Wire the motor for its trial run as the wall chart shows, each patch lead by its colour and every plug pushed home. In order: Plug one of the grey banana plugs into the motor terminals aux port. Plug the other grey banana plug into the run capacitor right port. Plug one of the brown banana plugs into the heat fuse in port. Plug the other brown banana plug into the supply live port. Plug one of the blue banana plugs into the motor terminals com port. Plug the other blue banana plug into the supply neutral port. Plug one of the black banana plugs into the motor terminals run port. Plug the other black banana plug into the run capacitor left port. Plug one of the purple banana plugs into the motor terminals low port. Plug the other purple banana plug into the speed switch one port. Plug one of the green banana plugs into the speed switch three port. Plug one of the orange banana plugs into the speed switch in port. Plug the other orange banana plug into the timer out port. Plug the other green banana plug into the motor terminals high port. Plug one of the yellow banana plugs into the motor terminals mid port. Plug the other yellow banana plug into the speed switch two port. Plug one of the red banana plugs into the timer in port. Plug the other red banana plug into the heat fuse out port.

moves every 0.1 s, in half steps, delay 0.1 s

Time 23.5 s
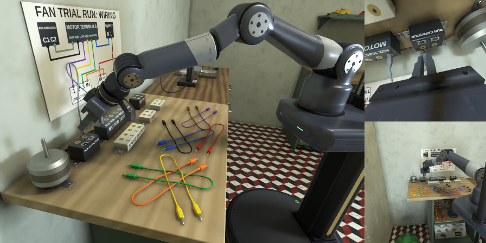C527 R431580385437577508488500401010e545503401

R500512503
R502512501
R502514501
hold
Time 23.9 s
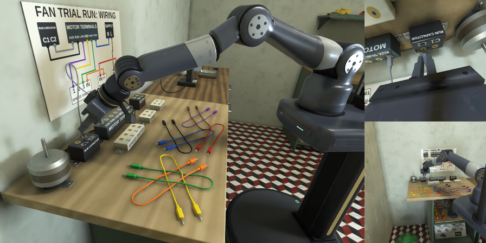C527 R431581385436577508488500401010e544504401

hold
R502506501
R500498503
R498496503
hold
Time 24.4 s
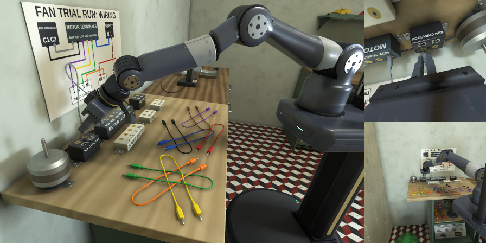C527 R431581386437577508488500401010e544504401

R498500503
R498504503
R498510503
R499514502
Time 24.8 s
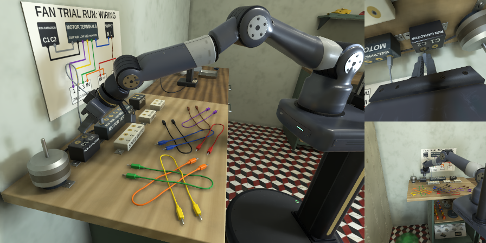C527 R431581386437577507488500401010e544505401

R499516502
hold
R498516503
hold
R498514503
R498506503
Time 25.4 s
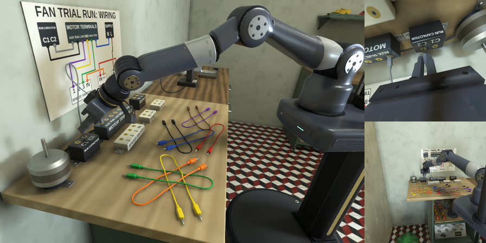C527 R431581386436577507488500401010e544505401

R498498503
R496496502
R493496503
R498502503
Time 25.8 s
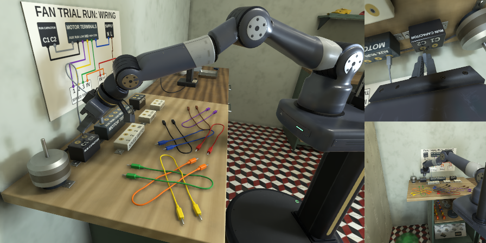C527 R430581386437577508488500401010e544505401

R502504501
R503510502
R503516502
hold
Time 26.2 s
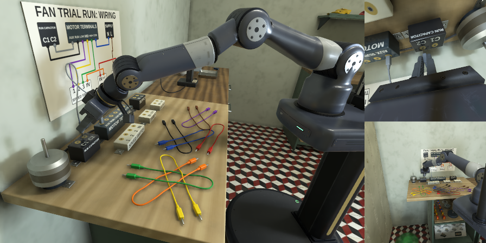C527 R430581386436577507488500401010e544506401

hold
R503508502
R503500502
R509498501
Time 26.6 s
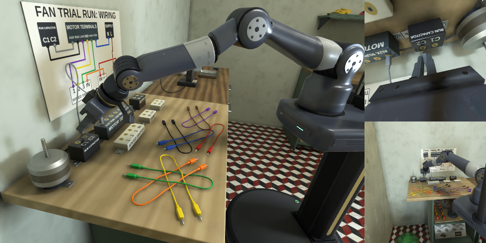C527 R430581386436577507488500401010e544506401

R514498501
R513500499
R507504500
R502508501
